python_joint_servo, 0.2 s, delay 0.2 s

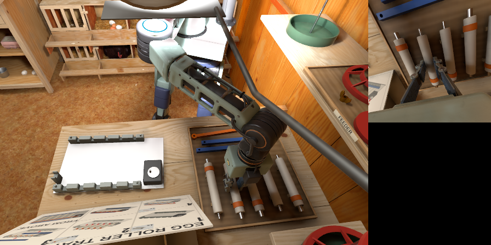R joints 5 89 85 70 -88 85 41, 572 304 41, 0 0 -100, -40 92 0, 24. Torso joints 431. Base. Camera 871 215 662, -60 -15 -78, -29 96 4
arm.servo_j([0.087, 1.560, 1.484, 1.216, -1.527, 1.492, 0.712])
arm.gripper.move(0.024)
torso.move(0.431)
base.move(0.000, 0.000, 0.000)

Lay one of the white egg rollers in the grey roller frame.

arm.servo_j([0.173, 1.497, 1.532, 1.321, -1.487, 1.550, 0.731])
arm.gripper.move(0.020)
